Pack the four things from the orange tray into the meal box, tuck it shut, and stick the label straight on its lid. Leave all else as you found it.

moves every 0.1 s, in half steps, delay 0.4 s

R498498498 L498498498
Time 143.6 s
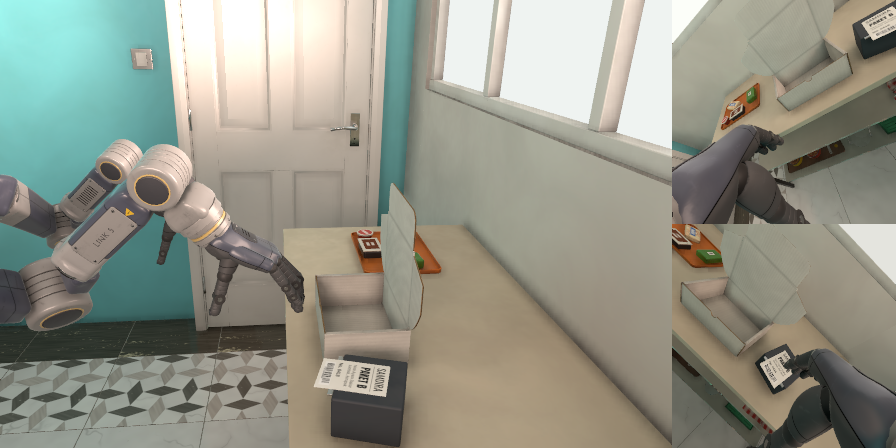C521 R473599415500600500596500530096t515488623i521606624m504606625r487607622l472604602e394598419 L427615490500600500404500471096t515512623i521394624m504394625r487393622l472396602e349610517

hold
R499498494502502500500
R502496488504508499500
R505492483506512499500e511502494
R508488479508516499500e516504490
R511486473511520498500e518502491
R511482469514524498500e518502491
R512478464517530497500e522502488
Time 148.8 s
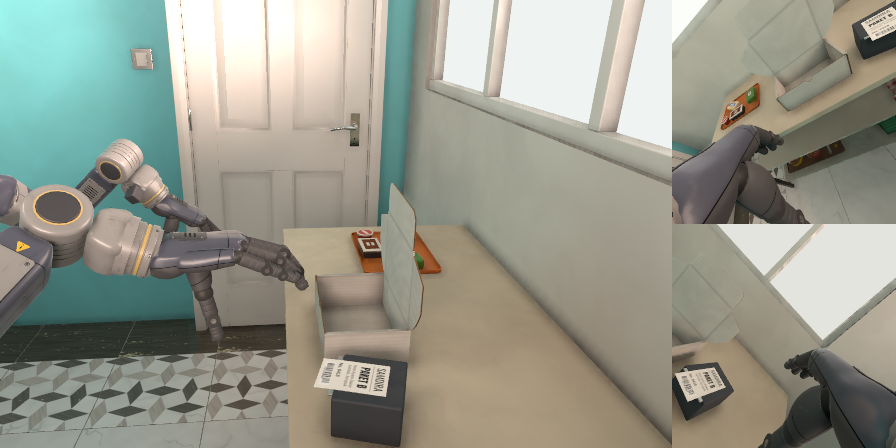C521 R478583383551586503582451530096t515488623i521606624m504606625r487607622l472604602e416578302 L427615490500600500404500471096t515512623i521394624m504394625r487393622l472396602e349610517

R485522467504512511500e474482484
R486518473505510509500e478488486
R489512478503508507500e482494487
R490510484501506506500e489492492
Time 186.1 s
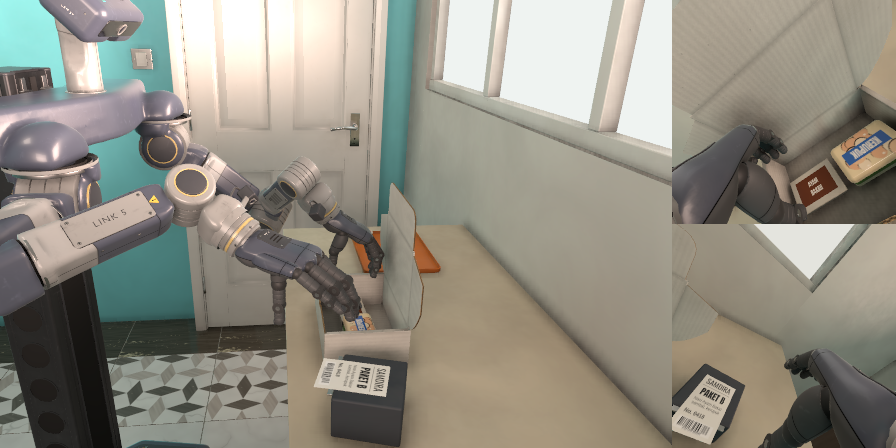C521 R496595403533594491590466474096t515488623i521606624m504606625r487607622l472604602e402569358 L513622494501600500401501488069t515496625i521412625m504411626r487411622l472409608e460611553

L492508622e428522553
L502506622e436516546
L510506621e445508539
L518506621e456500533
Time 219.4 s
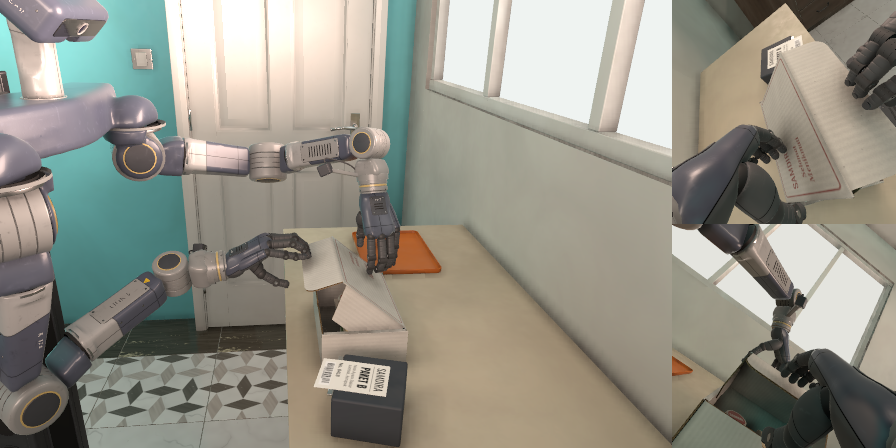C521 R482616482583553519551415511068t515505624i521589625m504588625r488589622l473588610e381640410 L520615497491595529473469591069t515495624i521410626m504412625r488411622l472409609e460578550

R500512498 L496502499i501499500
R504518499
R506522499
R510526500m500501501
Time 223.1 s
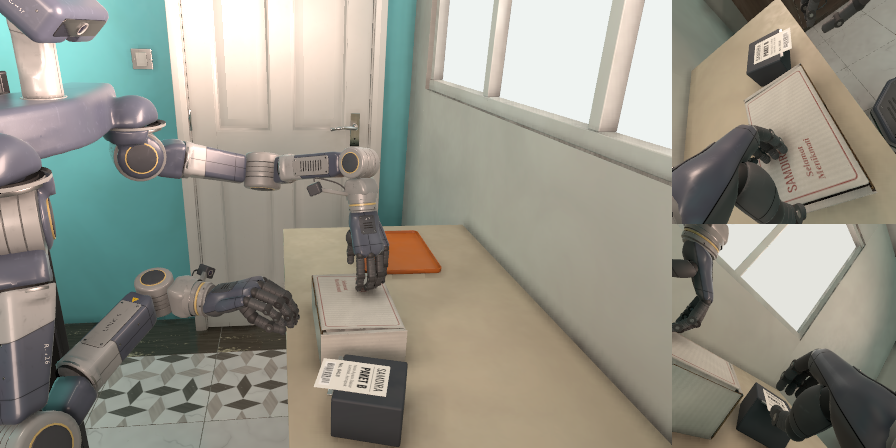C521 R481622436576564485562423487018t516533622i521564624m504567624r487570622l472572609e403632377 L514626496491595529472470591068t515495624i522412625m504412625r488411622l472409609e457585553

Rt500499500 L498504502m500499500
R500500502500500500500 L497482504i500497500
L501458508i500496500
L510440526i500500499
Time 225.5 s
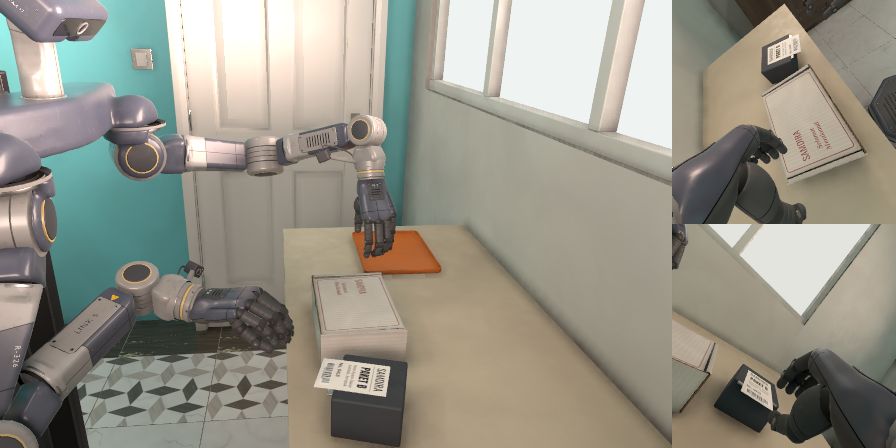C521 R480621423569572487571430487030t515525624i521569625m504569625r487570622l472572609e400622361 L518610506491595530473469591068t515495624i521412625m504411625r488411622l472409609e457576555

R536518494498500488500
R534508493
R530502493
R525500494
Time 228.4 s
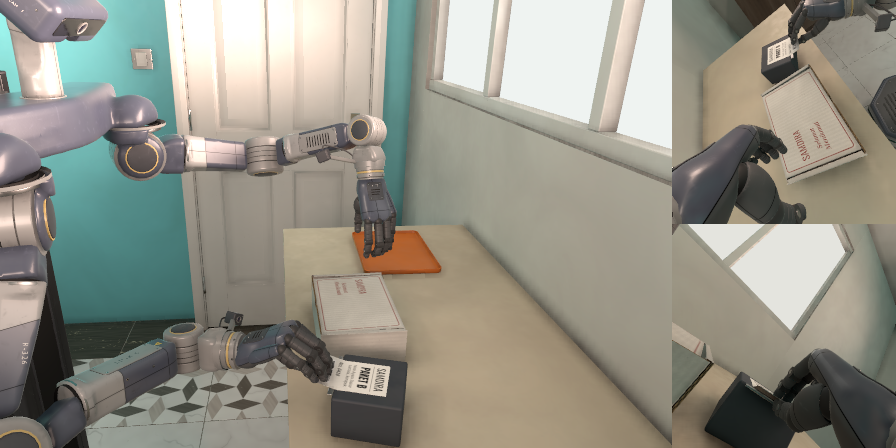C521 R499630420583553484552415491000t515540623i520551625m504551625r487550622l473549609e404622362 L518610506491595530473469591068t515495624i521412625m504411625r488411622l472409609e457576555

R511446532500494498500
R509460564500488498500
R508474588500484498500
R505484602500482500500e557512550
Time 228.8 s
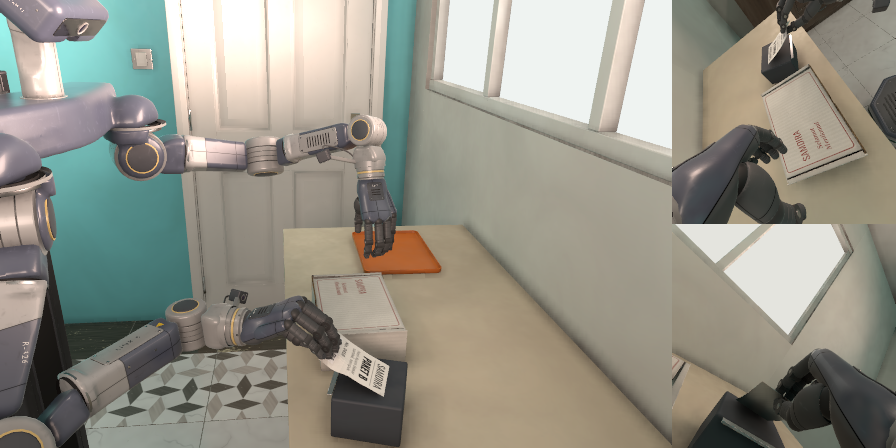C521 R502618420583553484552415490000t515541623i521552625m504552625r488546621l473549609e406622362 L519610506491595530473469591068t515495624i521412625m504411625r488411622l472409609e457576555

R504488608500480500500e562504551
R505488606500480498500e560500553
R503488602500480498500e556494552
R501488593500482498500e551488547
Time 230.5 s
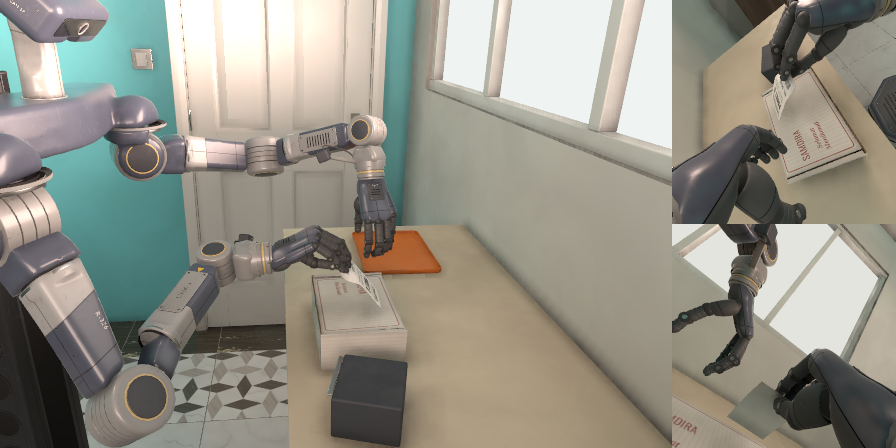C521 R507607469584553510552415507000t515541623i521552625m504552625r488546621l473549609e433623387 L519610506491595530473469591068t515495624i521412625m504411625r488411622l472409609e457576555

R488526500 L502510452
R482526497 L502510452e515498470
R480526497e487506494 L502510452e515494470
R480526497 L502512454
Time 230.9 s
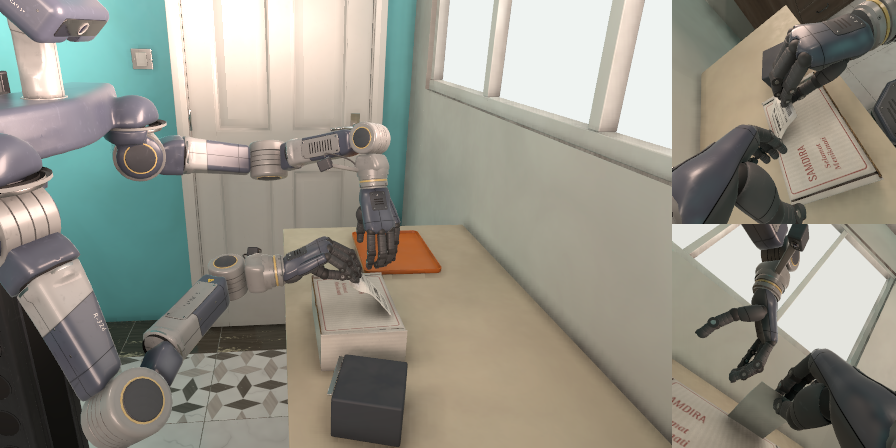C521 R512613469584552512551415511000t515541623i521552625m504552625r488546621l473549609e433623385 L520613495491595530473469591068t515495624i521412625m504411625r488411622l472409609e460577550

R484526497 L503516460
R486526500 L501524470
R488524498 L499528480
R494514499 L500528490
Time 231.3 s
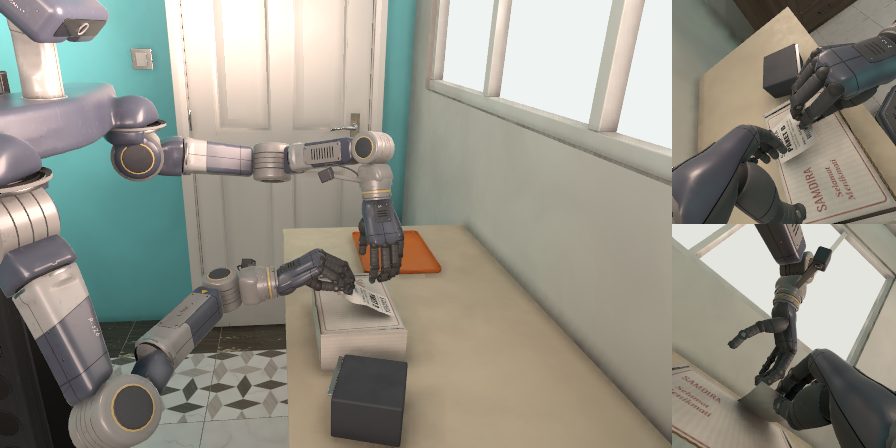C521 R508619469584552512551415511000t515541623i521552625m504552625r488546621l473549609e429625384 L521615485491595530473469591068t515495624i521412625m504411625r488411622l472409609e464577543

L498528498
L498526500
L498524500
L498514500
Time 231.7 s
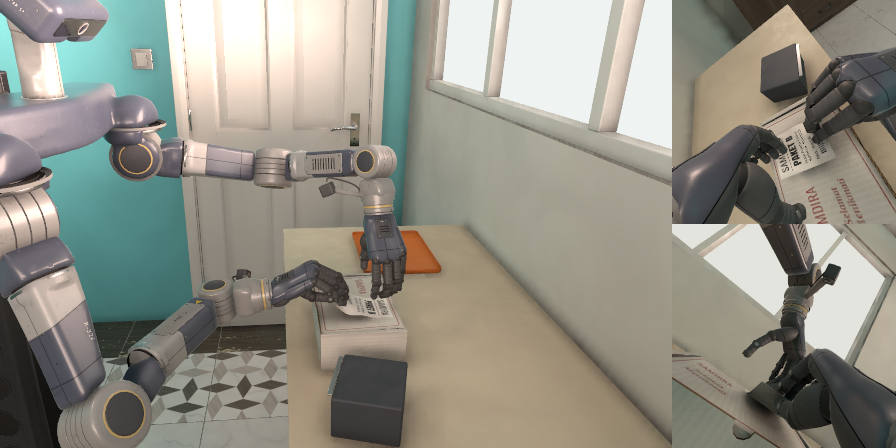C521 R506625468584552512551415511000t515541623i521552625m504552625r488546621l473549609e426627384 L521621479491595530473469591068t515495624i521412625m504411625r488411622l472409609e465579538

Li500498500
hold
Li500497500
Rt500508497i500493497m500497499 Li500496500m500499501
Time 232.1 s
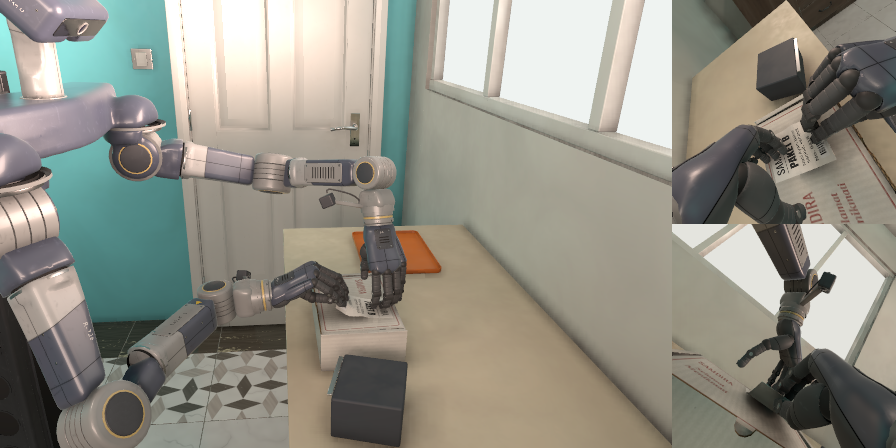C521 R506625468584552512551415511000t515541623i521552625m504552625r488546621l473549609e426627384 L521626478491595529473470591067t515495624i521414625m504412625r488411622l472409609e465582538

R496498499t500503499i500497499m500499500 L497510504
Rt500499500i500501500m500501500r500501500l500501500 L497512504i500495500
R496498499t500498500i500502500m500502500r500503500l500503500
R494498499t500497500i500504500m500504500r500504500l500504500 L497512504i500494500m500498501
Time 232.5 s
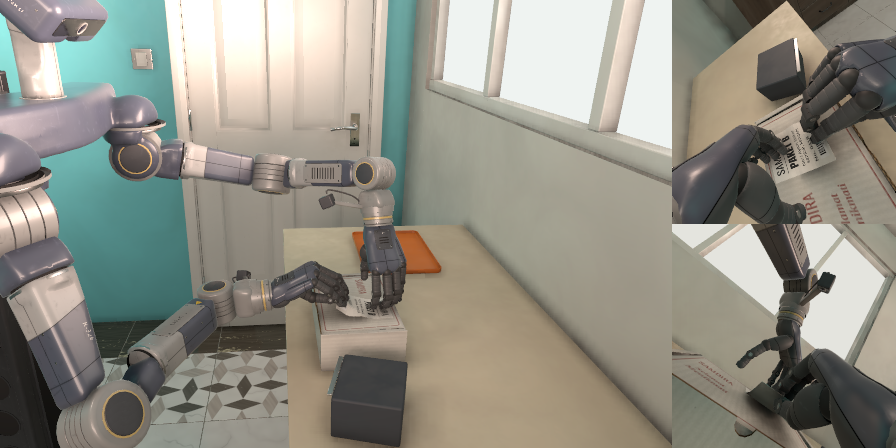C521 R506625468584552512551415511000t515541623i521552625m504552625r488546621l473549609e426627384 L521626478492595529473470591067t515495624i521414625m504412625r488411622l472409609e465582538

R486496500t500496500i500505500m500505500r500505500l500505500
R476494498t500491500i500509500m500509500r500510500l500515500 Li500493499m500497501
R462492498t500492499l498512500 Li499492499
R450490496t500493499r500510501l499509500
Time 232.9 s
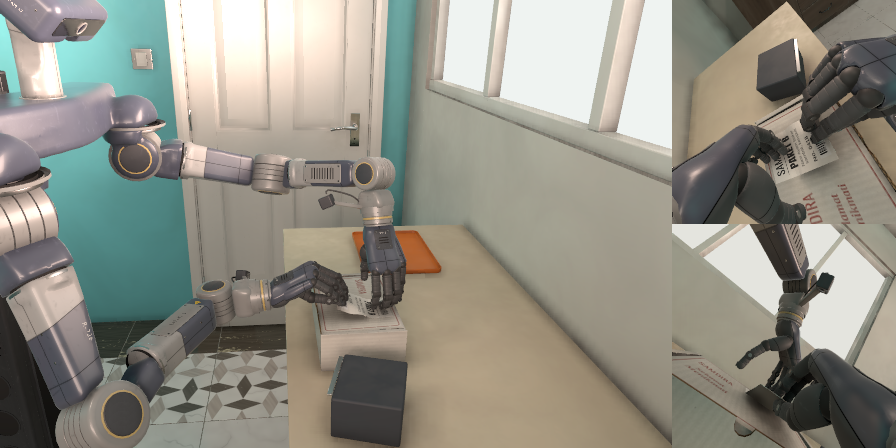C521 R505625468584552512551415511000t515538624i521553625m504553625r488547620l473551609e425627383 L521626478492596528473471592067t515495624i521414625m504412625r488411622l472409609e464583538

R444490495t500496499r500507501l500503500e482504487 Li498493500m499495501
R442490494
R448494495 Li498493500m499495501
R464498494r500501500 Li499495500
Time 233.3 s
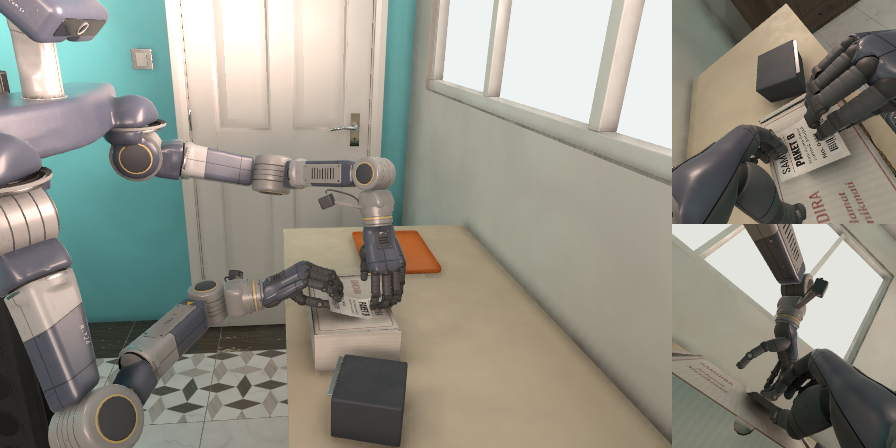C521 R501624468584552512551415511019t515528624i521562625m504562625r488557620l472564609e423628383 L521626478492596528473471592067t515495624i522412625m505413625r488411622l472409609e464583538

R484500497t501501500 Li499496500
R496500499500500502500
Rt500502501
Rt500502501 Li499496499
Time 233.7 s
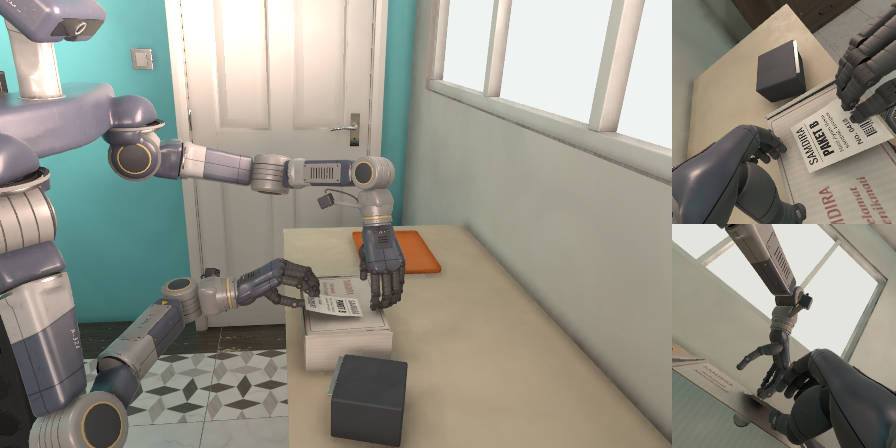C521 R489623467585552513551415511022t515526624i521563625m504563625r488563621l472566609e419629380 L521626478492596528473471592069t515495624i521410625m504412625r488411622l472409609e464583538

Rt500502501
Rt500502500 Li499497500
R502500500
Lm499495500
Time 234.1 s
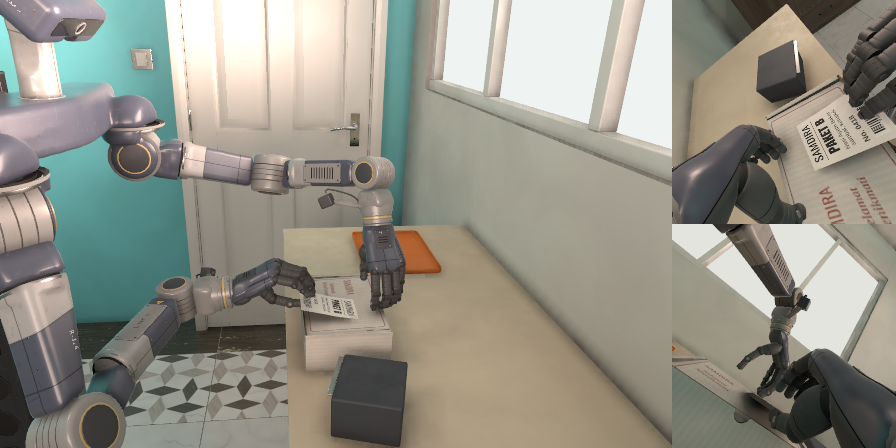C521 R488623466584553512552415511021t515527624i521563625m504563625r488564621l472566609e418629380 L521626478492596527473471592069t515495624i521411625m504412625r488411622l472409609e464583538

hold
Li499498500
Rt499500500 Lm500495500
hold
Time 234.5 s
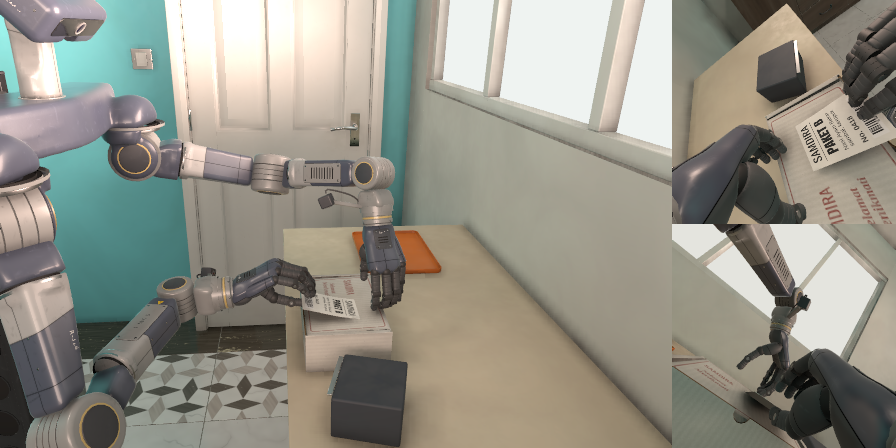C521 R488623466584553512552415511019t515529624i521563625m504563625r488564621l472566609e418629380 L521626478492596528473471592069t515495624i521410625m504412626r488411622l472409609e464583538

Ri500495500m500495500r500496500l500494500 Lm500496501
Li500498500
Ri500495500m500495500r500496500l500494500
Ri500495500m500495500r500496500l500494500 Li500499500
Ri500495500m500495500r500496500l500494500 Li499499500m500497501
Ri500494500m500495500r500495500l501495500
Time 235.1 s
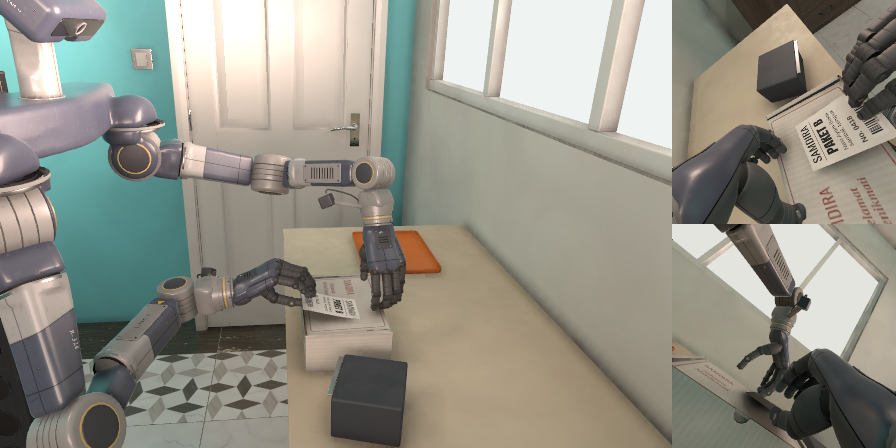C521 R488623467584553512552415511018t515529624i521562625m504562625r488563621l472564610e418629380 L521626478492596527473471592069t515495624i521411625m504411625r488411622l472409609e464583538

R500500500t501503500i500499500m500499500r500493500l501496500
Rt501507498i500498498m500500499r500494500
Rt501511497i500497498m501499499
Li499499500
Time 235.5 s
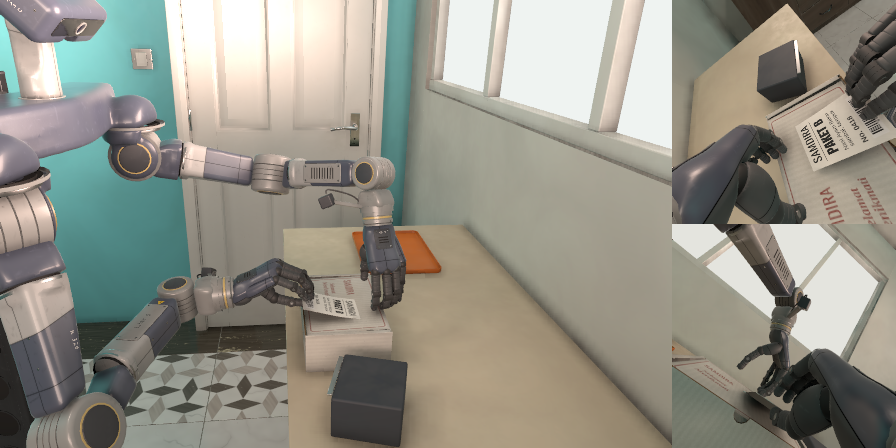C521 R488623466584553512552415511010t515529624i521555626m504554626r488557621l472555610e418629380 L521626478492596527473471592069t515495624i521411625m504411625r488411622l472409609e464583538

Rt500506498i500497499m500498499r500498500l500498500
Rt500504499
Ri499497499
R500500500
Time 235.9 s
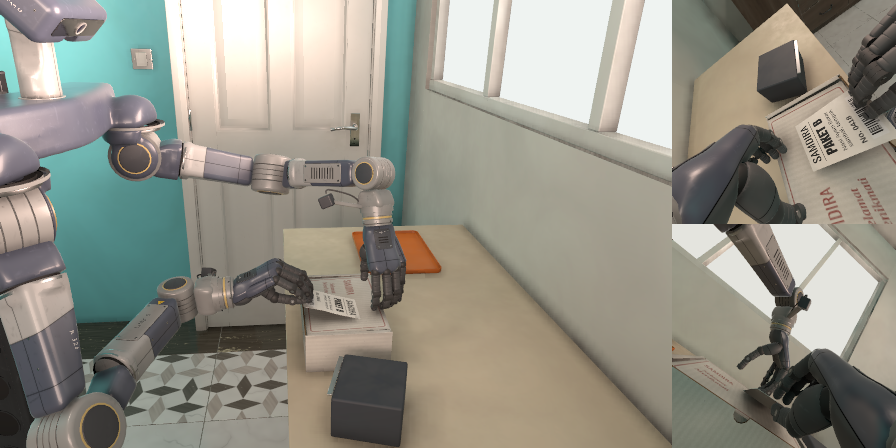C521 R488623466584553512552415511002t516536623i521551624m504553625r488550622l473552610e418629380 L521626478492596527473471592069t515495624i521411625m504411625r488411622l472409609e464583538

Ri500496499m500498500r500499500
hold
Rl500499500
R502494500t500505499r500499500
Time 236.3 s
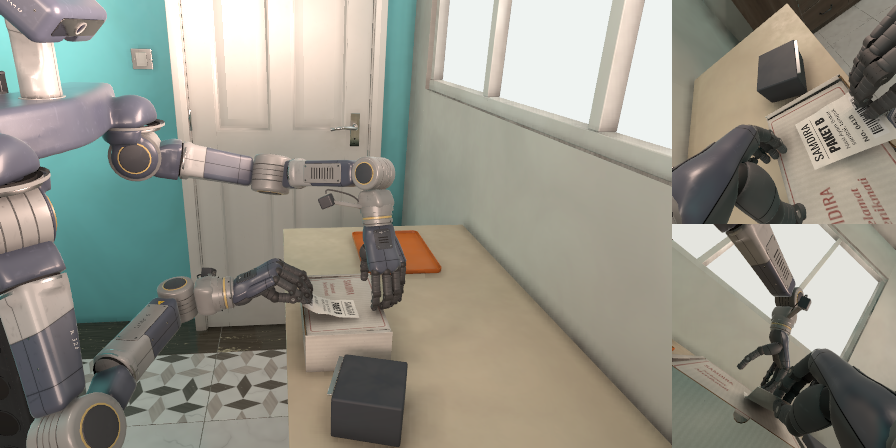C521 R488623466584553512552415511000t516539622i521551624m504552624r488549622l473550610e418629380 L521626478492596527473471592069t515495624i521411625m504411625r488411622l472409609e464583538

R508480501
R512470502 Li499500500
R514468502i499496499m500498499
R514468502 L499502508
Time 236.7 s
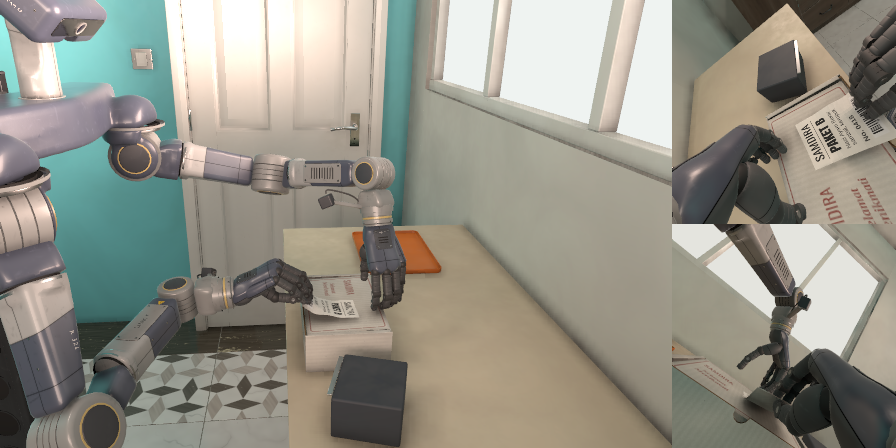C521 R488623466584553512552415511000t515538622i521550624m504551625r488548622l473550610e418629380 L521626478492596527473471592069t515495624i521411625m504411625r488411622l472409609e464583538

R516468501m501497499 L503482509
R518464503t501506498i500495498 L499464518m500498501e505472505
R516460503 L488454535i501500500m500502500
R516460503m500498499 L476458557m500503499
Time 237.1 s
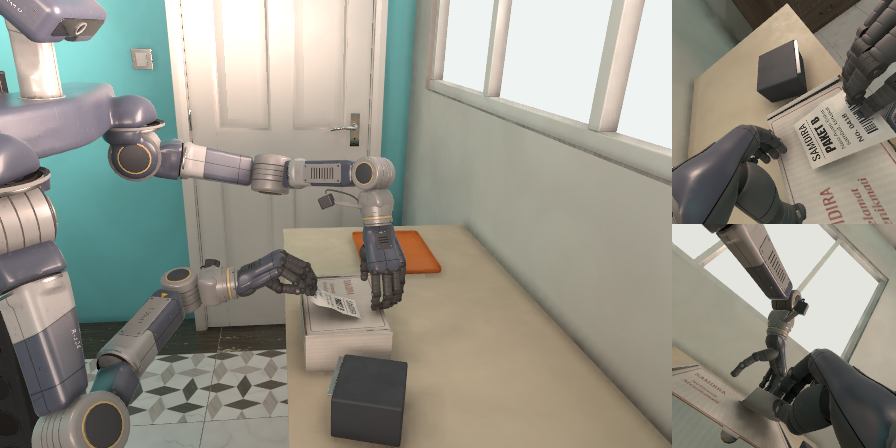C521 R491617467584553512552415511000t515539623i521550625m504551625r488547622l473549610e420629381 L521626478492596527473471592069t515495624i521411625m504411625r488411622l472409609e464583538

R516464501 L470464568500502500500
R512474500 L468470572
R504488499 L470474572e471494552
R500496498500500498500 L474478560
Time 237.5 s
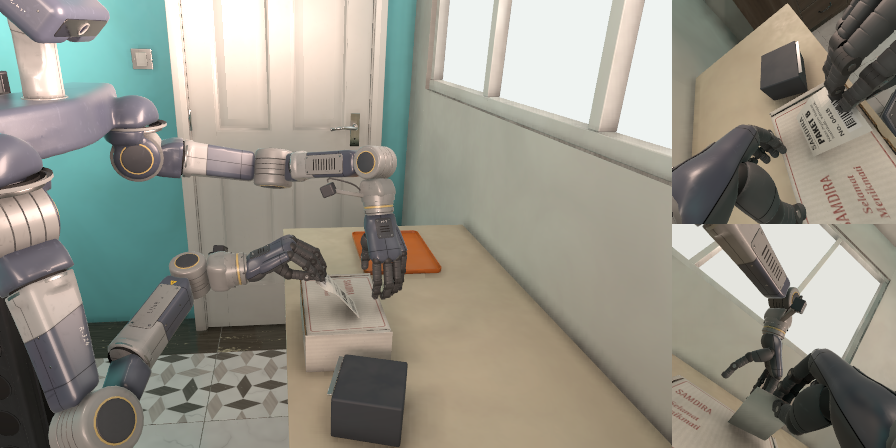C521 R495610467584553512552415511000t516538623i521550625m505551625r488547622l473549610e423628383 L521620482491595530473469591070t515495624i520411625m504408626r488411622l472409609e464579541

L478482545
L485488528
hold
L498498500
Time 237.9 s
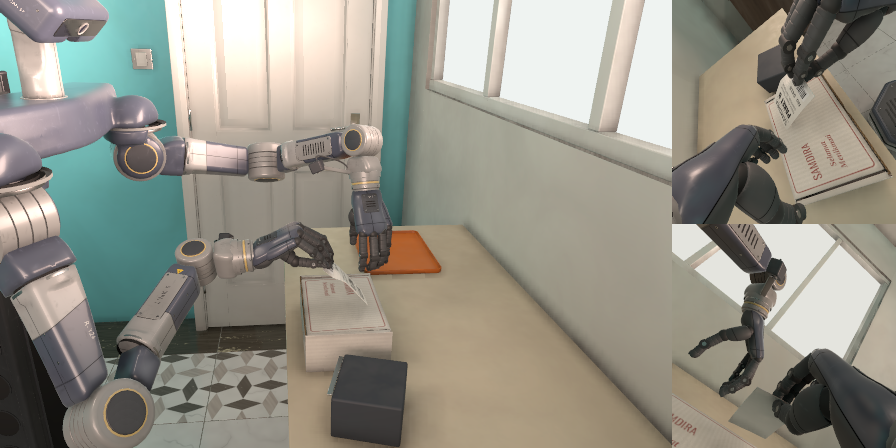C521 R498604467584553512552415511000t516538623i521550625m504551625r488547622l473549610e427627385 L515613498492595529473470591069t515495624i521411625m504411625r488411622l472409609e458578554

L498498498
hold
hold
hold
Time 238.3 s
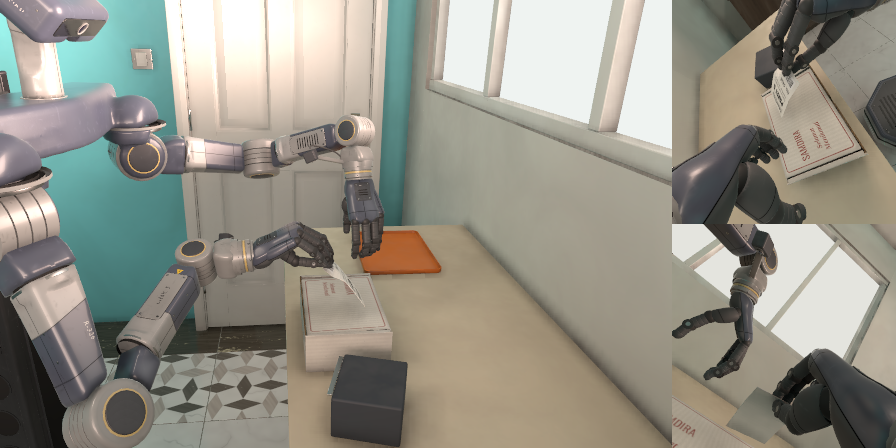C521 R498604467584552512551415511000t516538623i521550625m504551625r488547622l473549610e426627385 L512610505492595529473470591069t515495624i521411625m504411625r488411622l472409609e455578558

R494500497
L496498497
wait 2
R498498500
R500500500 L499500496
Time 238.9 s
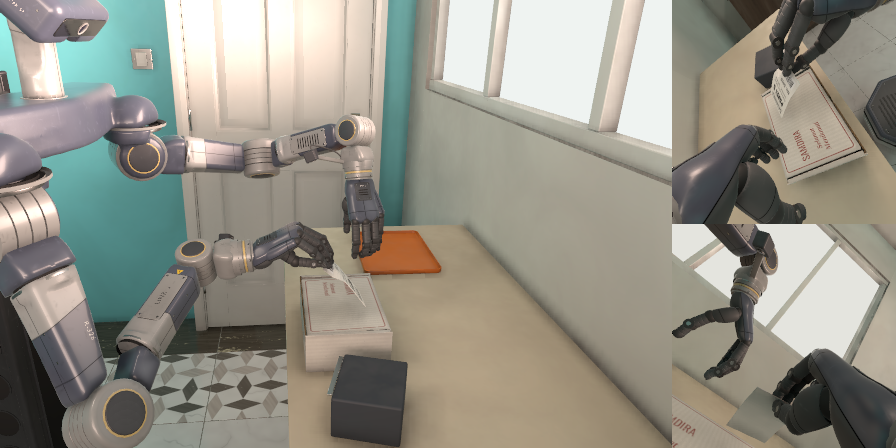C521 R498604467584552512551415511000t516538623i521550625m504551625r488547622l473549610e426627384 L512610505491595530474469591069t515495624i521411625m504411625r488411622l472409609e455578558

R512508502506502501500e508498503 L499504484496500499500
R524518502512504502500e507500507 L499510469490500496500
R528524503512504500500 L498512461487500496500
R522526504510502500500 L497512459487500496500
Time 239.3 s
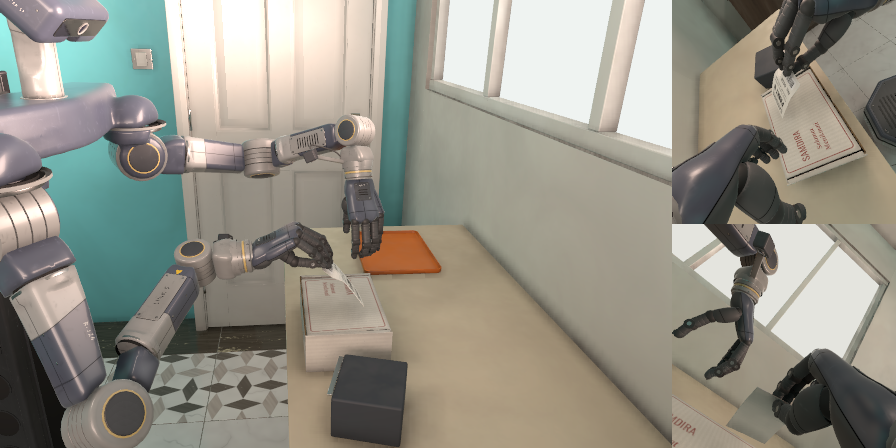C521 R498604467584552512551415511000t516538623i521550625m504551625r488547622l473549610e426627384 L512610505491595530474469591069t515495624i521411625m504411625r488411622l472409609e455578558

R508526501 L497514459487500496500
R492526499502500500500 L497514459487500496500e499520492
R484526497 L497512457485500495500e499520492
R480526497 L499512457485500495500e498526489
